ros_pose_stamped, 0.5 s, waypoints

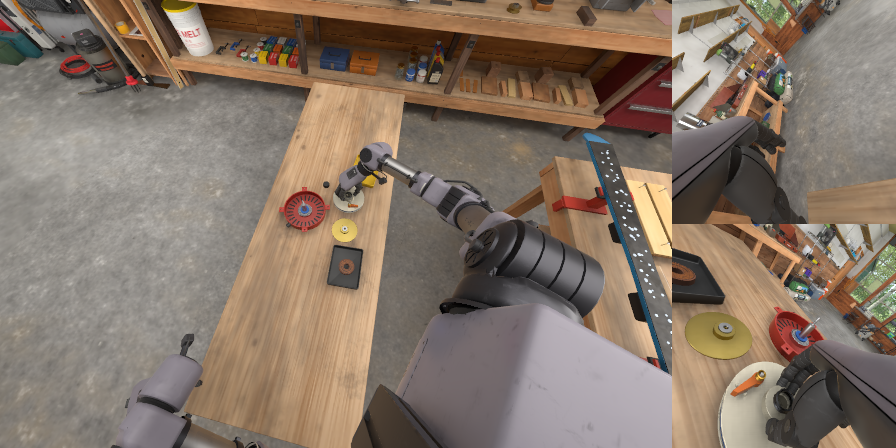R 421 -488 35, 0 0 -100, 62 78 0, 35, tips 15 22 124, 23 73 125, 5 72 125, -11 40 61, -27 38 55. L 451 296 159, -10 21 -97, -69 -72 -9, 96, tips 15 12 123, 26 -105 124, 5 -106 125, -16 -106 122, -40 -102 103. Base. Camera 193 -50 831, 23 -34 -91, -83 -55 0
right_pose: {position: {x: 0.4206, y: -0.4881, z: 0.0347}, orientation: {x: -0.330, y: -0.944, z: -0.001, w: 0.002}}
right_gripper: {position: 0.0354}
right_thumb: {thumb_x: 0.0148, thumb_y: 0.0220, thumb_z: 0.1240}
right_index: {index_x: 0.0228, index_y: 0.0729, index_z: 0.1252}
right_middle: {middle_x: 0.0050, middle_y: 0.0719, middle_z: 0.1249}
right_ring: {ring_x: -0.0114, ring_y: 0.0402, ring_z: 0.0606}
right_little: {little_x: -0.0272, little_y: 0.0378, little_z: 0.0552}
left_pose: {position: {x: 0.4506, y: 0.2955, z: 0.1592}, orientation: {x: -0.923, y: 0.367, z: 0.085, w: 0.081}}
left_gripper: {position: 0.0960}
left_thumb: {thumb_x: 0.0150, thumb_y: 0.0120, thumb_z: 0.1231}
left_index: {index_x: 0.0259, index_y: -0.1054, index_z: 0.1244}
left_middle: {middle_x: 0.0050, middle_y: -0.1062, middle_z: 0.1253}
left_ring: {ring_x: -0.0161, ring_y: -0.1063, ring_z: 0.1217}
left_little: {little_x: -0.0397, little_y: -0.1020, little_z: 0.1032}
base: {forward: 0.0000, left: 0.0000, turn_left: 0.000}

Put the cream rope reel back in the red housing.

right_pose: {position: {x: 0.4461, y: -0.4580, z: 0.1184}, orientation: {x: -0.330, y: -0.944, z: -0.001, w: 0.002}}
right_gripper: {position: 0.0210}
right_thumb: {thumb_x: 0.0161, thumb_y: 0.0387, thumb_z: 0.1205}
right_index: {index_x: 0.0219, index_y: 0.0640, index_z: 0.1235}
right_middle: {middle_x: 0.0050, middle_y: 0.0640, middle_z: 0.1227}
right_ring: {ring_x: -0.0115, ring_y: 0.0413, ring_z: 0.0566}
right_little: {little_x: -0.0272, little_y: 0.0388, little_z: 0.0527}
left_pose: {position: {x: 0.4511, y: 0.2951, z: 0.1590}, orientation: {x: -0.923, y: 0.367, z: 0.084, w: 0.080}}
